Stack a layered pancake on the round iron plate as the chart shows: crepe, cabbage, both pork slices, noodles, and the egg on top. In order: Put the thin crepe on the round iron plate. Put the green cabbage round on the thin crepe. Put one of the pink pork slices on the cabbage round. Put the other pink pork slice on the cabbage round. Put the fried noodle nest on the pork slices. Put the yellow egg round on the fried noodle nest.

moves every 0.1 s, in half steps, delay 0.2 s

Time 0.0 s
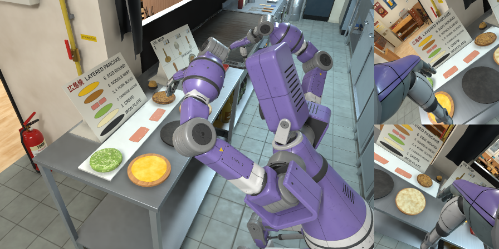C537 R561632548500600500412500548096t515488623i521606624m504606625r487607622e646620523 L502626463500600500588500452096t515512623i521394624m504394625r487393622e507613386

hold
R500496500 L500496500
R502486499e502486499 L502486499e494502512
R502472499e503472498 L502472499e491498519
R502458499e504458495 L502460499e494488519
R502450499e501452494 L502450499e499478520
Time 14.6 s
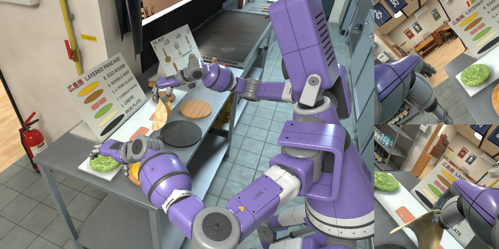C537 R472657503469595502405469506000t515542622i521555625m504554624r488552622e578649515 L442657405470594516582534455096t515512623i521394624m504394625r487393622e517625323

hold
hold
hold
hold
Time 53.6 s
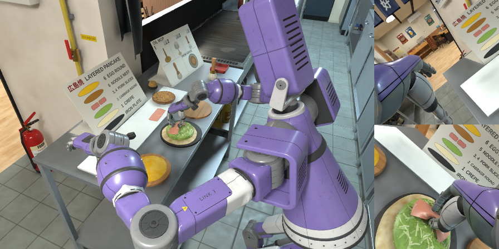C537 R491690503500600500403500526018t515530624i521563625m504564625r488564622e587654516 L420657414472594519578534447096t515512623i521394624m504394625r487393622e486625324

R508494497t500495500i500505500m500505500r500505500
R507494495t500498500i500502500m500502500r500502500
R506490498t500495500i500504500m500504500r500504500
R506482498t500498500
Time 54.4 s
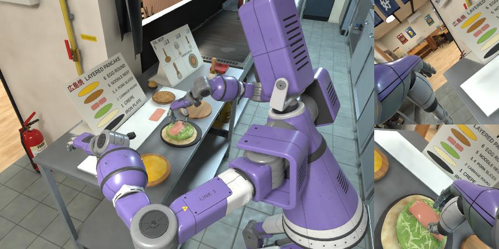C537 R494684502500600500403500526036t515522624i521572625m504573625r488573622e588652517 L420657414472594519578534447096t515512623i521394624m504394625r487393622e486625324

R465492551504504502500t500494500i500505500m500505500r500505500e480486502
R458498559502504503500t500498500i500502500m500502500r500502500e476486500
R457506557502504503500t500494500i500506500m500506500r500506500
R458508559505504504500t500498500i500502500m500502500r500502500
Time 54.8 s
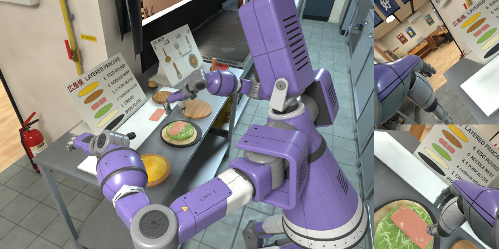C537 R488680511499600502404498528045t515517624i521577625m504577625r488577622e585649518 L420657414472594519578534447096t515512623i521394624m504394625r487393622e486625324

R460512558505504504500t500494500i500506500m500506500r500506500
R462516557505504504500t500498500i500502500m500501500r500502500
R460520558505506504500t500494500i500506500m501506500r500506500
R462520557t500498500i500502500m501502500r500501500
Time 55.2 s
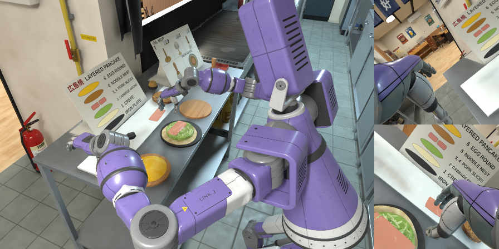C537 R478683525497600504405496531056t515512624i521582625m503582625r488583622e577648516 L420657414472594519578534447096t515512623i521394624m504394625r487393622e486625324

R468516545502504503500t500495500i500505500m500505500r500505500
R477512533502504503500
R487506516
Rm500501500
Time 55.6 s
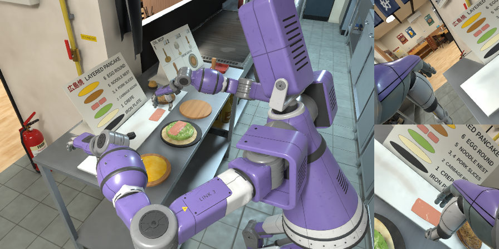C537 R472686535496600506406494534065t515507624i521587625m504587625r488588622e570647513 L420657414472594519578534447096t515512623i521394624m504394625r487393622e486625324

R498500501
R500500500501500502500
hold
hold
R500518500t500498500i500501500m500501500r500501500
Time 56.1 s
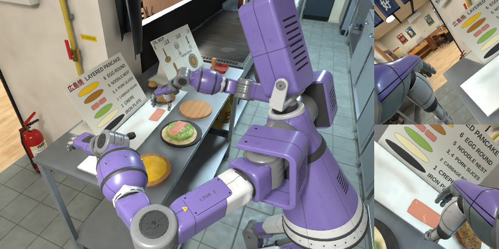C537 R471686535495600507406493534067t515506624i521588625m504588625r488589622e570647513 L420657414472594519578534447096t515512623i521394624m504394625r487393622e486625324

R498536501t500497500i500502500m500503500r500502500
R497546500
R497546500
R499540498
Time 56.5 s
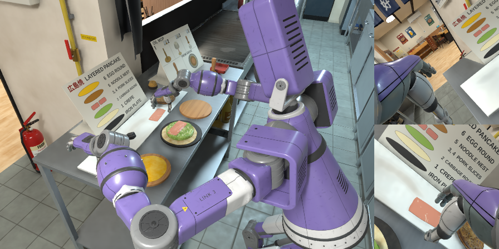C537 R471691535495600507406493534070t515504624i521589625m504590625r488590622e570649512 L420657414472594519578534447096t515512623i521394624m504394625r487393622e486625324

R500530500t500502500i500498500m500498500r500498500
R502516499t500505500i500497500m500499500
R504506499t500502500i500498500m500498500
R508506497500500500500t500501500m500499500r500495500
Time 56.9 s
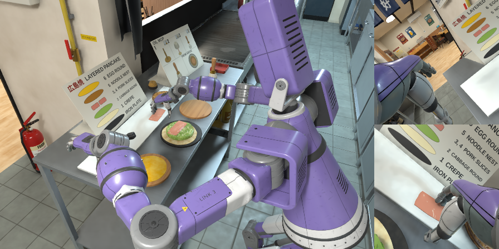C537 R471698535495600507406493534071t515504624i521589625m504590625r488590622e569652510 L420657414472594519578534447096t515512623i521394624m504394625r487393622e486625324

R508506497500500500500t500505500i500495500m500497500r500494500
R508506497500500500500t500502500i500497500m500498500r500499500
R509506499500500500500t500504500i500494500m500495500r500496500
R509504499501500502500t500504500i500494500m500495500r500496500
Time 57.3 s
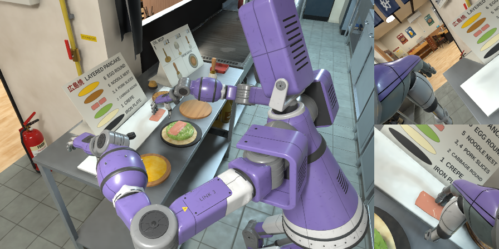C537 R471698535493600507406491534067t515507624i521589625m504590625r488585622e571653511 L420657414472594519578534447096t515512623i521394624m504394625r487393622e486625324

R509504499m500493500r500495500e515498507
R510504497501500502500t500504500i500494500r500496500
R509504499t500504500m500493500r500495500
R508504497501500502500t500504500i500495500
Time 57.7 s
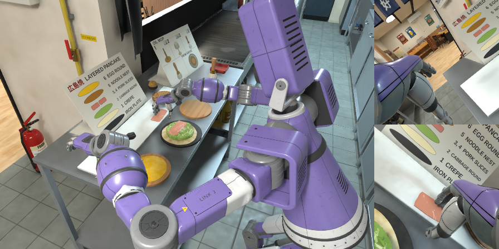C537 R472698535491599508407489534058t515512624i521585625m504585625r488581622e573653512 L420657414472594519578534447096t515512623i521394624m504394625r487393622e486625324

R508506497500500503500t500504500i500495500m500495500r500495500
R509506499502500506500t500504500i500495500m500495500
R509506499504500509500t500504500i500492500m500495500r500495500
R509508499504502512500t500504500i500495500m500495500
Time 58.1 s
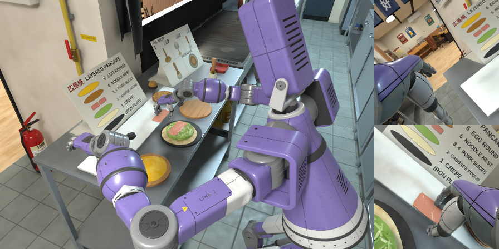C537 R474698534489599509407486534049t515517624i521581625m504580625r488575622e576654513 L420657414472594519578534447096t515512623i521394624m504394625r487393622e486625324

R508506497504500512500t500504500i500493500m500495500r500495500
R509506499504500509500t500504500i500495500m500495500
R506504498503500508500t500504500i500493500m500495500r500496500
R504504499502500506500t500504500m500495500
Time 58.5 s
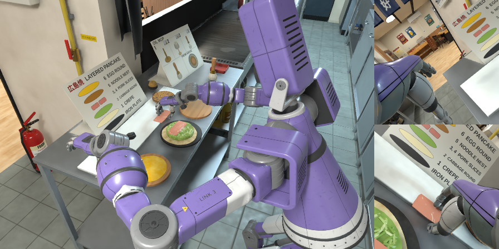C537 R475699534480597512409477533039t515521624i521575625m504575626r488570622e581657513 L420657414472594519578534447096t515512623i521394624m504394625r487393622e486625324

R503504500502500506500t500504500i500495500m500495500r500496500
Rt500504500i500494500m500494500
Rt500504500i500494500m500494500
Rt500501500i500498500m500498500r500497500
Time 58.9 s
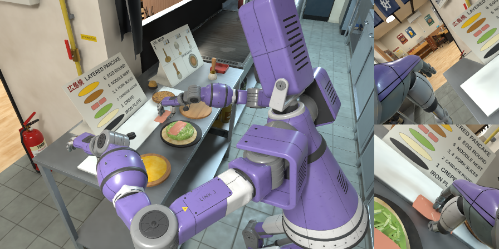C537 R475699533475596514410472533028t515526624i521569626m504569626r488566622e584658513 L420657414472594519578534447096t515512623i521394624m504394625r487393622e486625324

Rt500506499i500495499m501497499r500496500
Rt501511497i500493498m501495498
R501504502t501513496i499491497m500494498
R498502501497500492500r500499500
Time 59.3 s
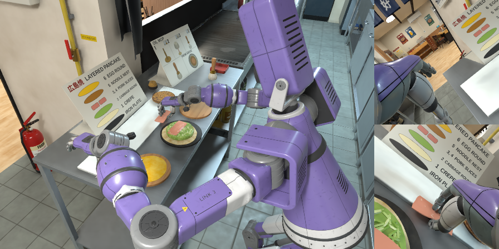C537 R475698533474596514410471533020t515531624i521566626m504566626r488561622e585659513 L420657414472594519578534447096t515512623i521394624m504394625r487393622e486625324

R497502502494500485500t500503500i500494499r500499500
R493500505491500477500t500500501i500497500
R491500504489500471500t500501500i500497499r500499500
R491502504489500466500t500504499i500496499m500498500r500498500
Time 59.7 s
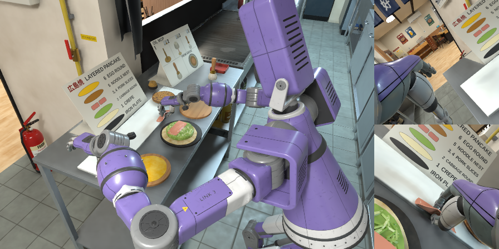C537 R475698534479597513409476533005t516541621i521560624m504561624r488559622e582657513 L420657414472594519578534447096t515512623i521394624m504394625r487393622e486625324

R491502504489500466500t500503499
R494502502492500474500t500503499r500498500
R497502500494500482500t500504499i500497500m500498500
R500504500497500490500r500499500
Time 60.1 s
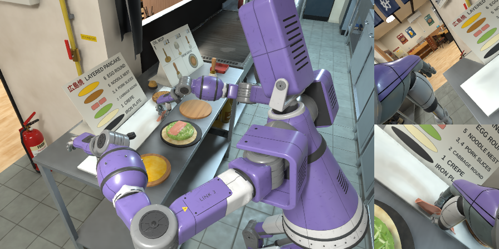C537 R474698534500600505406498534002t516541622i521557623m504559624r488558622e571650511 L420657414472594519578534447096t515512623i521394624m504394625r487393622e486625324

Rr500499500
Rt501504499i500496499m500498500r500498500
Rt501505499
R502504499
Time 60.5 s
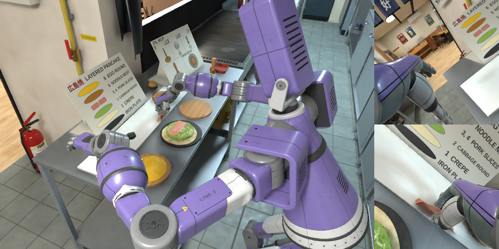C537 R474697534508600502406507534000t516542622i521557624m504557624r488556622e565648510 L420657414472594519578534447096t515512623i521394624m504394625r487393622e486625324

R502494499i499495499m500499500r500499500
R500480500500500500500t501506498m500498500r500499500
R501462502500500503500r500498500
R502450499497500507500i500494498
R507434490498500511500t501506498e528482522
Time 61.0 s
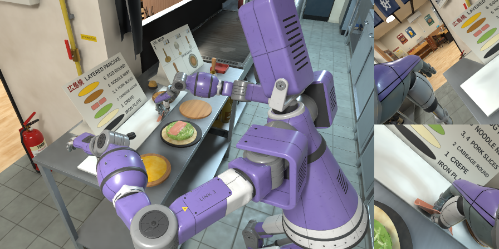C537 R474694534508600502406507534000t515543622i520556625m504556624r488554622e566647511 L420657414472594519578534447096t515512623i521394624m504394625r487393622e486625324

R517426478496500512500m500499499e538484527
R533442452497496510500r500499500e546496526
R544470427498494501500e549506521
R550486415500492500500
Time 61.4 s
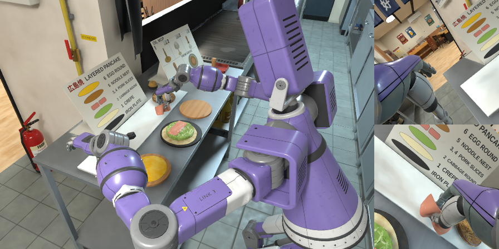C537 R475682532501600501406501534000t515543622i521556625m504555624r488553622e571644514 L420657414472594519578534447096t515512623i521394624m504394625r487393622e486625324

R552496414499492498500
R550504418497492500500
R546510426499494498500
R536510443499496498500
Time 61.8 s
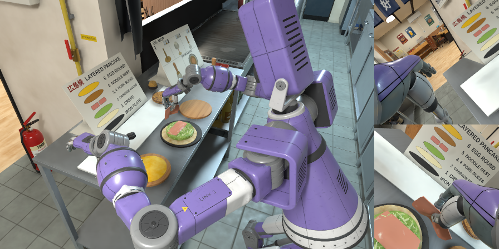C537 R486678514500600501404499529000t515543622i521556625m504555624r488552622e583647518 L420657414472594519578534447096t515512623i521394624m504394625r487393622e486625324

R521506461
R511504480499498498500
hold
hold
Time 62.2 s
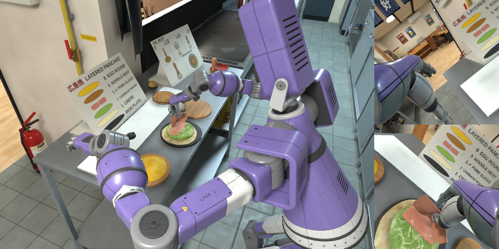C537 R493680503500600500404500526000t515543622i521556625m504555624r488552622e587649518 L420657414472594519578534447096t515512623i521394624m504394625r487393622e486625324

hold
hold
hold
hold
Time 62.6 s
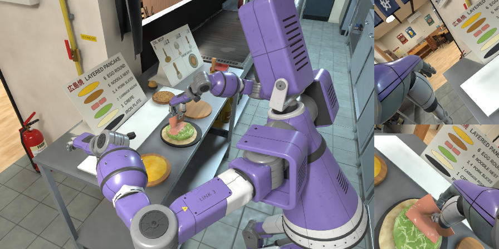C537 R493680502500600500403500526000t515543622i521556625m504555624r488552622e587649518 L420657414472594519578534447096t515512623i521394624m504394625r487393622e486625324

hold
hold
hold
hold
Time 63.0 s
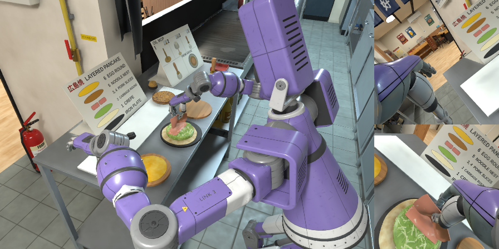C537 R493680503500600500403500526000t515543622i521556625m504555624r488552622e587649518 L420657414472594519578534447096t515512623i521394624m504394625r487393622e486625324

hold
hold
hold
hold
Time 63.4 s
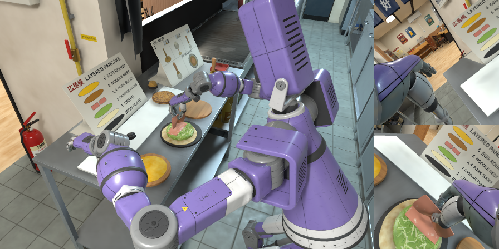C537 R493680503500600500403500526000t515543622i521556625m504555624r488552622e587649518 L420657414472594519578534447096t515512623i521394624m504394625r487393622e486625324

hold
hold
hold
hold
